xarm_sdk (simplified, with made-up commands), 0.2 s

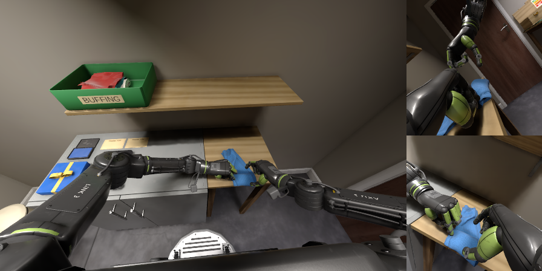R 347 -230 891, 20 34 -92, 97 7 24, 37, tips 15 11 124, 15 83 126, 6 43 74, -10 40 66, -21 39 60. L 369 -172 825, -9 -66 -75, 11 74 -66, 0, tips 21 -44 80, 17 -48 125, 6 -43 74, -10 -40 66, -22 -38 60. Base. Camera 101 -9 1441, 67 -5 -74, -8 -100 0
right.set_servo_cartesian([347.0, -230.0, 891.1, 165.3, -18.3, 98.9])
right.set_gripper_position(328)
right.move_thumb(14.6, 10.9, 124.3)
right.move_index(15.0, 82.5, 125.7)
right.move_middle(6.3, 43.3, 74.0)
right.move_ring(-9.7, 40.0, 65.9)
right.move_little(-21.2, 39.1, 59.8)
left.set_servo_cartesian([368.9, -172.0, 824.8, -138.4, 0.6, 171.8])
left.set_gripper_position(0)
left.move_thumb(20.8, -44.0, 80.2)
left.move_index(17.2, -47.8, 124.5)
left.move_middle(6.0, -43.5, 74.1)
left.move_ring(-10.1, -40.3, 66.2)
left.move_little(-21.9, -38.4, 60.2)
base.move(0.0, 0.0, 0.0)

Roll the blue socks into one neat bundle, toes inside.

right.set_servo_cartesian([338.6, -230.6, 891.4, 159.6, -17.6, 100.1])
right.set_gripper_position(348)
right.move_thumb(14.7, 9.6, 124.3)
right.move_index(15.0, 83.7, 125.7)
right.move_middle(6.3, 43.5, 73.9)
right.move_ring(-9.8, 40.0, 65.8)
right.move_little(-20.7, 39.3, 59.2)
left.set_servo_cartesian([369.0, -172.3, 824.7, -138.4, 0.6, 171.8])
left.move_thumb(21.3, -44.6, 80.8)
left.move_index(16.9, -47.0, 124.4)
left.move_middle(5.9, -43.7, 73.9)
left.move_ring(-10.1, -40.4, 66.5)
left.move_little(-21.8, -38.4, 60.1)
base.move(0.0, -0.1, 0.0)
